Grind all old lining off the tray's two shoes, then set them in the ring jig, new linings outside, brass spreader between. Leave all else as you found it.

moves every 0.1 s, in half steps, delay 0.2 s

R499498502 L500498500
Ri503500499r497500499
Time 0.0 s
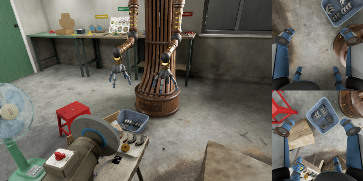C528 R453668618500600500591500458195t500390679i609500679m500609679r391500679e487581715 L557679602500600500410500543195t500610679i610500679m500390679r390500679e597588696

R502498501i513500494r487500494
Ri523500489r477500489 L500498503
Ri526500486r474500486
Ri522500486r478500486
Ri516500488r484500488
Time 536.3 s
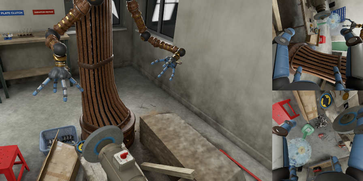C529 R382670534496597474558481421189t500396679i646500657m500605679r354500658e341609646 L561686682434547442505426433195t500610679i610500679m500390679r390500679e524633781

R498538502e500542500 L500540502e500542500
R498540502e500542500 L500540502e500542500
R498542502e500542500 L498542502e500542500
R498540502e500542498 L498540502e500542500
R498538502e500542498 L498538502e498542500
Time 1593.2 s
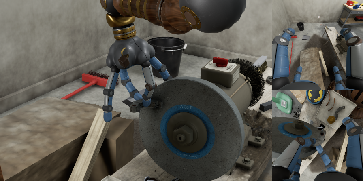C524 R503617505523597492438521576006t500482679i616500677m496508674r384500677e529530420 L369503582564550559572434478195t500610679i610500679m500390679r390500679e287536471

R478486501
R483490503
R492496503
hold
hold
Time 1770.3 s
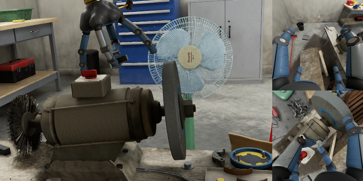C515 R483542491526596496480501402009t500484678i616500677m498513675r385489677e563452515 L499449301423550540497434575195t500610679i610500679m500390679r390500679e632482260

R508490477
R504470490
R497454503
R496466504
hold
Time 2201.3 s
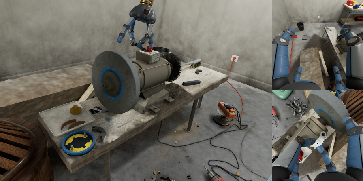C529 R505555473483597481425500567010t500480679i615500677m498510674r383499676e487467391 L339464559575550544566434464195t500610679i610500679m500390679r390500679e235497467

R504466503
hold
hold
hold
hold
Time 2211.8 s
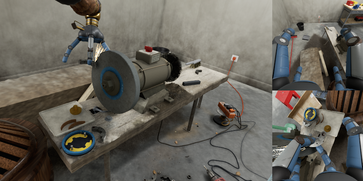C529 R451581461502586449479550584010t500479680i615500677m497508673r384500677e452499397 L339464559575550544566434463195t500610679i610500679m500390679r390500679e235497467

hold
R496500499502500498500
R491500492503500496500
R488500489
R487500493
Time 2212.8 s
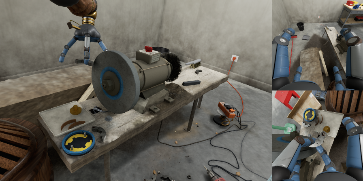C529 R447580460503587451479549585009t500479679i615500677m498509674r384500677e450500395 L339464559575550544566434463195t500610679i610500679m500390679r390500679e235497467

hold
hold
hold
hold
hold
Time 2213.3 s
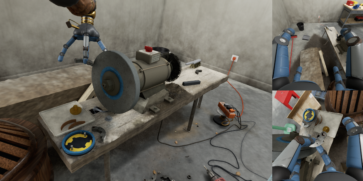C529 R446580460503587450479549585009t500479679i615500677m498509674r384500677e450500395 L339464559575550544566434463195t500610679i610500679m500390679r390500679e235497467

hold
hold
hold
hold
R485470503e534480493
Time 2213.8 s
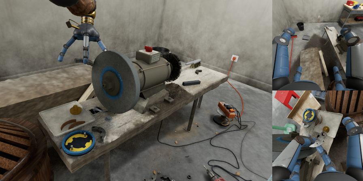C529 R446580460503587450479549585009t500479679i615500677m497509674r384500677e450500395 L339464559575550544566434463195t500610679i610500679m500390679r390500679e235497467

R473440501502496500500e569458492
R474430488511484506500e570456459
R477436473521470515500e555462421
R481442461531458519500e553454390
R485450456535450517500e558438377
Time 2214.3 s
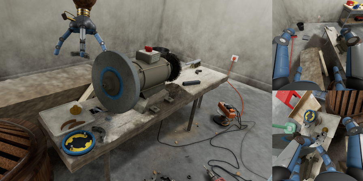C529 R442568459505590457471543586009t500479679i615500677m498509674r384500677e462493388 L339464559575550544565434463195t500610679i610500679m500390679r390500679e235497467

R487454452536446514500e559424373
R487456452537444510500e557412373
R487456452538444506500e551400374
R487460456534448503500e539398381
R489474473520468502500e520428420
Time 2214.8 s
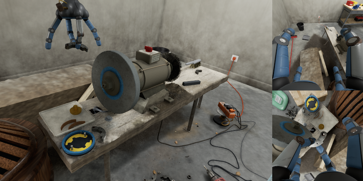C529 R438555448507600493428510569009t500479679i615500677m498508674r384500677e477473357 L339464559575550544565434463195t500610679i610500679m500390679r390500679e235497467

R495490493506488501500
hold
Rt500520488m505488492
hold
hold
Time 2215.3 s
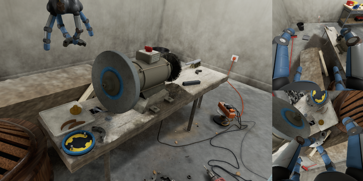C529 R437550443506600507416501554009t500479679i615500677m498509674r384500677e479465349 L339464559575550544566434463195t500610679i610500679m500390679r390500679e235496467

hold
hold
hold
hold
hold
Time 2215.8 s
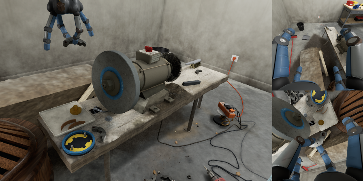C529 R437550443506600507416501554009t500480679i615500677m498509674r384500677e479465349 L339464559575550544566434463195t500610679i610500679m500390679r390500679e235496467

hold
hold
hold
hold
hold
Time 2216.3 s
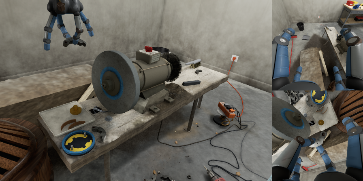C529 R437550443506600507416501554009t500480679i615500677m498509674r384500677e479465349 L339464559575550544566434463195t500610679i610500679m500390679r390500679e235496467

hold
hold
hold
hold
hold
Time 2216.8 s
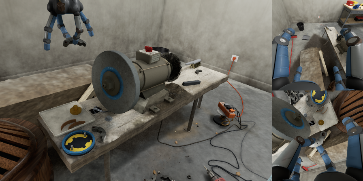C529 R437550443506600507416501554009t500480679i615500677m498509674r384500677e479465349 L339464559575550544566434463195t500610679i610500679m500390679r390500679e235496467

hold
hold
hold
hold
hold
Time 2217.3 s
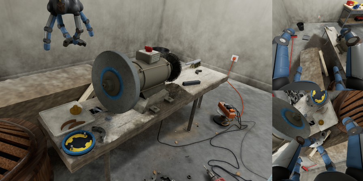C529 R437550443506600507416501554009t500480679i615500677m498509674r384500677e479465349 L339464559575550544566434463195t500610679i610500679m500390679r390500679e235496467

hold
Rt500519489m504487492
hold
hold
hold
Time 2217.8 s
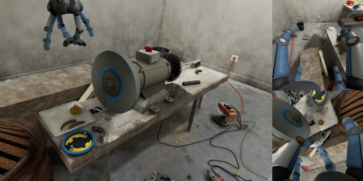C529 R437550443506600507416501554009t500480679i615500677m498509674r384500677e479465349 L339464559575550544566434463195t500610679i610500679m500390679r390500679e235496467

hold
hold
hold
hold
hold
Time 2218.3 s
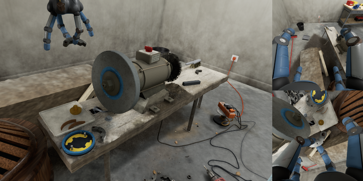C529 R437550443506600507416501554009t500480679i615500677m498509674r384500677e479465349 L339464559575550544566434463195t500610679i610500679m500390679r390500679e235496467

hold
hold
hold
hold
hold
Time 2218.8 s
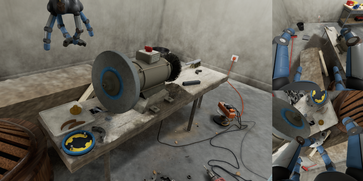C529 R437550443506600507416501554009t500480679i615500677m498509674r384500677e479465349 L339464559575550544566434463195t500610679i610500679m500390679r390500679e235496467

hold
hold
hold
hold
hold
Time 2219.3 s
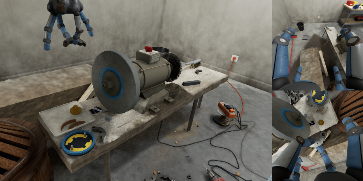C529 R437550443506600507416501554009t500480679i615500677m498509674r384500677e479465349 L339464559575550544566434463195t500610679i610500679m500390679r390500679e235496467

hold
hold
R496510501
R480550490498504502500e456534464
R463592480495508503500e403574443
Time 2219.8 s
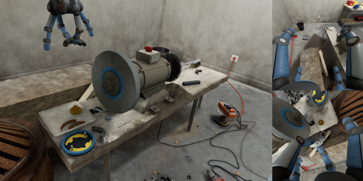C529 R437550443506600507416501554009t500480679i615500677m498509674r384500677e479465349 L339464559575550544566434463195t500610679i610500679m500390679r390500679e235496467

R453610478495508505500e407570454
R450612477495508505500e441542480
R453614478495508505500e462530494
R457612479495508505500e467526499
R467604481495508503500
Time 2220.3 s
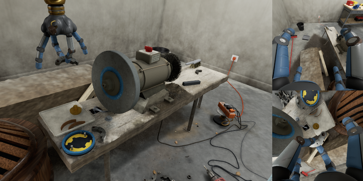C529 R426576437502600503420500560009t500480679i615500677m498509674r384500677e460482344 L339464558575550544566434463195t500610679i610500679m500390679r390500679e235496468

R477596485498506502500
R484590489500506502500
R489586492500506500500
R494586491500506500500e480518510
R491586492500506500500e479518512
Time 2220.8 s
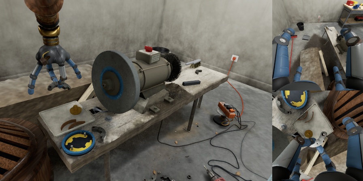C529 R419604433500600500424500565009t500480679i615500677m498509674r384500677e451490347 L339464559575550544566434463195t500610679i610500679m500390679r390500679e235497468

R493586493500508500500e475520513
R493582493e472522515
R495564495500504500500m503487492e481516512
R496542497
R500532500
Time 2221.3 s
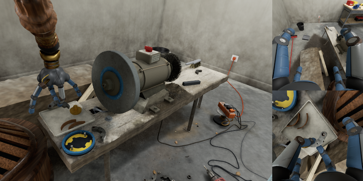C529 R418627430500600500427500569009t500480679i615500677m498509674r384500677e444496352 L339464559575550544566434463195t500610679i610500679m500390679r390500679e235497468

R500530502
R499526504
R500518502
R500510500
hold
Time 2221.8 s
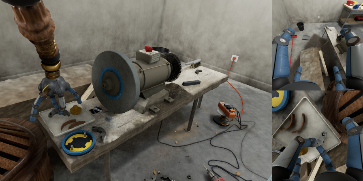C529 R418635430500600500428500569009t500480679i615500677m498509674r384500677e441499355 L339464559575550544566434463195t500610679i610500679m500390679r390500679e235497468

hold
hold
Rt500510495m501493496
R500502502t500499500m500499500
Rm500501500
Rt500499499m501502500
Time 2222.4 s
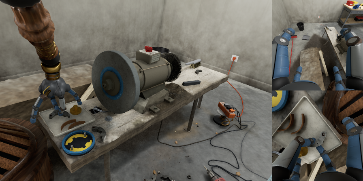C529 R418636430500600500428500569010t500479680i615500677m497509674r384500677e441499355 L339464559575550544566434463195t500610679i610500679m500390679r390500679e235497468

Rt500499499m501503500
Rt500498499i502500499m501505501r498500499
hold
hold
Rt500500499
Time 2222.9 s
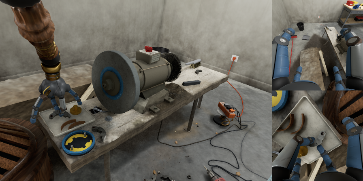C529 R418636430500600500428500569019t500475680i616500676m498513674r383500676e441499355 L339464559575550544566434463195t500610679i610500679m500390679r390500679e235497468

hold
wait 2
Rt500501500
hold
Rt500502500
hold
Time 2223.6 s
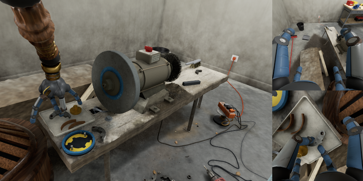C529 R418636430500600500428500569021t500474679i617500676m498514675r382500676e441499355 L339464559575550544566434463195t500610679i610500679m500390679r390500679e235497468

hold
hold
Rt500499499i511500495m500506502r489500495
Ri519500489m501509503r481500489
Rt500499499m501509503r480500488
Ri516500489m502507502r485500489
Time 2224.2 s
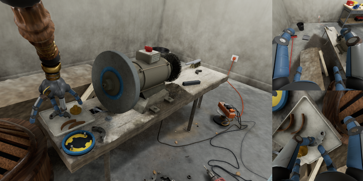C529 R418636430500600500428500569025t500473679i626500672m498519676r373500672e441499355 L339464559575550544566434463195t500610679i610500679m500390679r390500679e235497468

Rt500500499i511500492r489500491
Ri508500494m501503501r493500494
Ri506500495r495500496
hold
Rr499500499
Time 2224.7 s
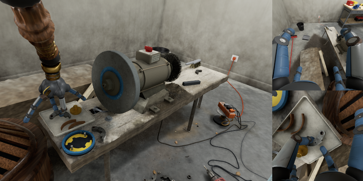C529 R418636430500600500428500569034t500472679i643500660m500526678r355500658e441499355 L339464559575550544566434463195t500610679i610500679m500390679r390500679e235497468

hold
Rt500502500
hold
hold
hold
hold
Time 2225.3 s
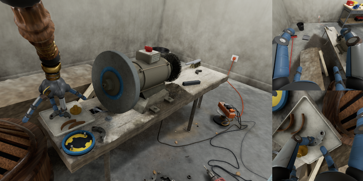C529 R418636430500600500428500569033t500473679i645500658m500526678r354500658e441499355 L339464559575550544566434463195t500610679i610500679m500390679r390500679e235497468

R498502502
R498504502
R500504502498500498500
R499504504
R499504504500500500500
R500506502
R500506502502500500500
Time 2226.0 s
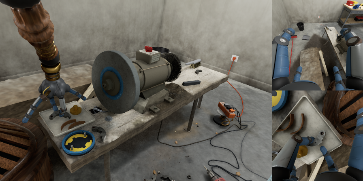C529 R417637430500600500428500569033t500473679i645500658m500526678r354500658e440499356 L339464559575550544566434463195t500610679i610500679m500390679r390500679e235497468

R500506502505500503500
R500506500507500504500
R500506502507500504500
hold
hold
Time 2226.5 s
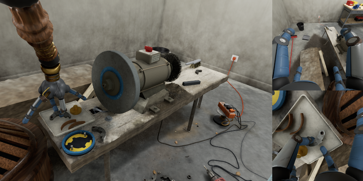C529 R417637430500600504428498570033t500473679i645500658m500526678r354500658e440499354 L339464559575550544566434463195t500610679i610500679m500390679r390500679e235497468

R500508502501498504500
R500512502505498507500
R501514504509498508500
R501514504511498508500
R502514502511498508500
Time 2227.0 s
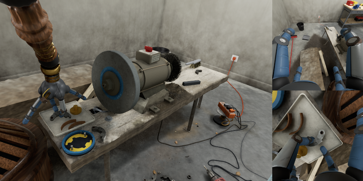C529 R417637430499600506428495570033t500474679i645500658m500526678r354500658e440498353 L339464559575550544566434463195t500610679i610500679m500390679r390500679e235497468

R500516502508496510500
R498518502508496510500t500499500
R497516504510498510500t500498501
R497516504510498510500
R497516504510496510500
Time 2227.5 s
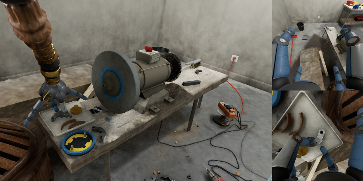C529 R418638430498599513428489569031t500475677i645500658m500526678r354500658e441497350 L339464559575550544566434463195t500610679i610500679m500390679r390500679e235497468

R497516504508496512500t500497502
R498518502506496511500
R495518503t500496503
Rt500495503
Rt500494504
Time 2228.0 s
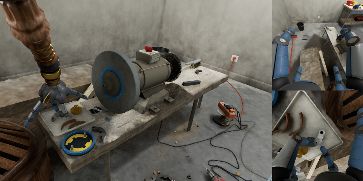C529 R418637430496598518429485568030t500476677i645500658m500526678r354500658e441496348 L339464558575550544566434463195t500610679i610500679m500390679r390500679e235497468

Rt500494504
R493514503t500493504
R494508501
R495504497t500493503
R495500495
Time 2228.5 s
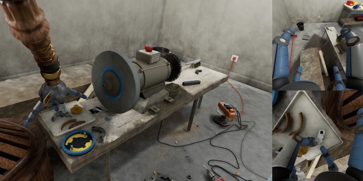C529 R418637431496598518428484568032t500474679i645500658m500526678r354500658e441495348 L339464559575550544566434463195t500610679i610500679m500390679r390500679e235497468

R495502497
Rt500498500
Rt500499500
R498504498t500500499
Rt500501499
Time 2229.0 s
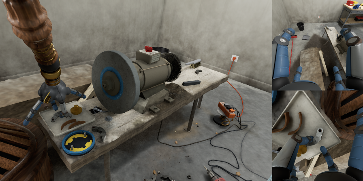C529 R417636430493598519428482567037t500469681i645500658m500526678r354500658e443494347 L339464559575550544566434463195t500610679i610500679m500390679r390500679e235497468

R494502499499502494500t500502499
R490498500497502485500t500502499
R487496502496502481500t500503499
R487498502494502478500t500503499
R491502502495502476500t500504498
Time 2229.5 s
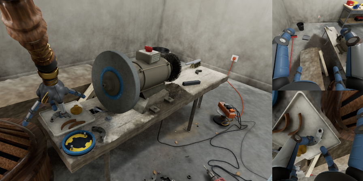C529 R416636430500598518427487568036t500470680i645500658m500526678r354500658e437496345 L339464559575550544566434463195t500610679i610500679m500390679r390500679e235497468

R491504502496502479500
R494504501497502485500
hold
hold
hold
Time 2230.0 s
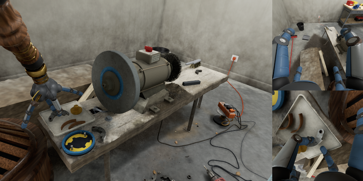C529 R415636430516597515427502569033t500473678i645500658m500526678r354500658e428500346 L339464559575550544566434463195t500610679i610500679m500390679r390500679e235496468

R501502504498500500500
R501502506
R501502504498500498500t500501500
hold
hold
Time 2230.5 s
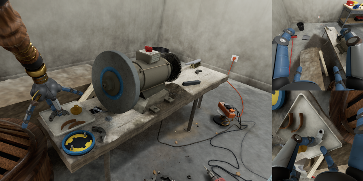C529 R415636430517598514428503569033t500473678i645500658m500526678r354500658e428500347 L339464559575550544566434463195t500610679i610500679m500390679r390500679e235497468

hold
R499502504
R497504504
R497504504500500500500
hold
hold
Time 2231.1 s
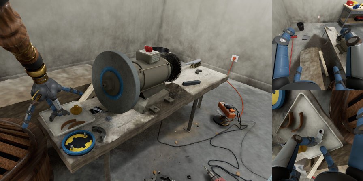C529 R415637430517597514428503569033t500473679i645500658m500526678r354500658e428501347 L339464559575550544566434463195t500610679i610500679m500390679r390500679e235497468

hold
R500502502
R502504502
hold
R500502500
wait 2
R500502502
R500504502
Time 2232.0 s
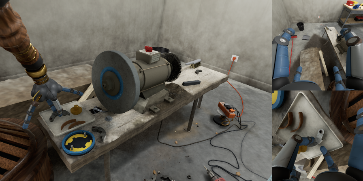C529 R416637430517597514428503569033t500473679i645500658m500526678r354500658e428501347 L339464559575550544566434463195t500610679i610500679m500390679r390500679e235497468

hold
R498502502
hold
R500502502
hold
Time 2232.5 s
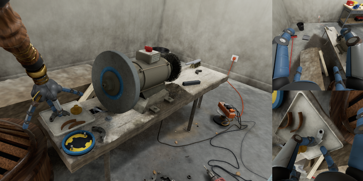C529 R415637431517597514428503569033t500473679i645500658m500526678r354500658e428501348 L339464559575550544566434463195t500610679i610500679m500390679r390500679e235497468

hold
R500504502t500499500
R500506502t500499500
hold
R500502502
hold
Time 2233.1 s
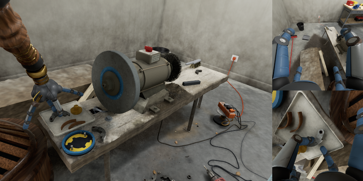C529 R416638431517598514428503569033t500473679i645500658m500526678r354500658e427501348 L339464559575550544566434463195t500610679i610500679m500390679r390500679e235497468

hold
R500506502
R500508502502500498500
hold
Rt500500501
hold
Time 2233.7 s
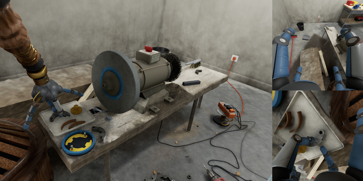C529 R416639431518597515428503569033t500473679i645500658m500526678r354500658e427501348 L339464559575550544566434463195t500610679i610500679m500390679r390500679e235497468

R500502502
hold
hold
hold
R502504502498500500500
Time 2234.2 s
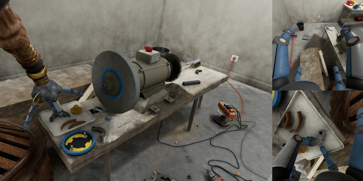C529 R416639431518597515428503569033t500473679i645500658m500526678r354500658e427501348 L339464559575550544566434463195t500610679i610500679m500390679r390500679e235497468

Rt500500499
hold
hold
hold
hold
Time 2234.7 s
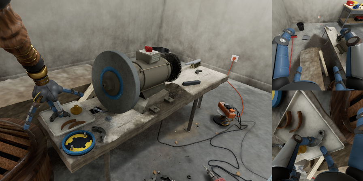C529 R416639431518597514428503569033t500473679i645500658m500526678r354500658e427502349 L339464559575550544566434463195t500610679i610500679m500390679r390500679e235497468

hold
Rt500499500
R500502500
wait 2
Rt500500501
hold
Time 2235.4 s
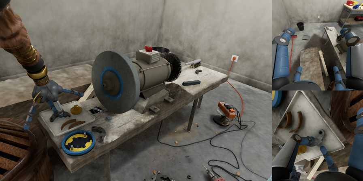C529 R416639431518597514428503569034t500472679i645500658m500526678r354500658e427502349 L339464559575550544566434463195t500610679i610500679m500390679r390500679e235497468

hold
Rt500501500
hold
R500504500504500499500
R500506500509498496500e503492486
